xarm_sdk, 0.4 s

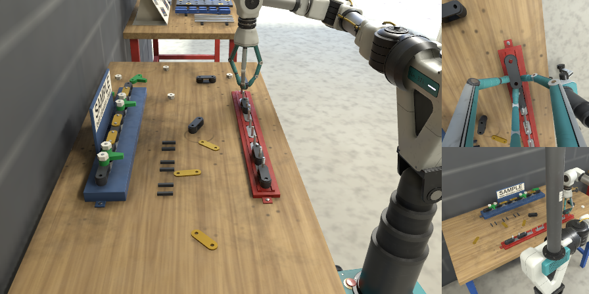R 384 -524 78, -1 -1 -100, -66 75 0, 22, tips 0 -17 199, 16 9 200, -14 9 198. Base. Camera 713 795 666, -16 -83 -53, -98 17 3
arm.set_servo_cartesian([383.5, -524.0, 77.9, -179.9, -1.1, -138.5])
arm.set_gripper_position(106)
arm.move_thumb(0.0, -16.7, 198.8)
arm.move_index(16.1, 9.3, 199.9)
arm.move_middle(-14.2, 8.8, 198.5)
base.move(0.0, 0.0, 0.0)

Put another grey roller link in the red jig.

arm.set_servo_cartesian([384.7, -525.6, 72.4, -180.1, -5.2, -139.8])
arm.set_gripper_position(33)
arm.move_thumb(0.0, 1.4, 192.8)
arm.move_index(-9.8, -5.8, 188.9)
arm.move_middle(7.0, -3.4, 189.6)
base.move(-0.1, 0.0, 0.0)
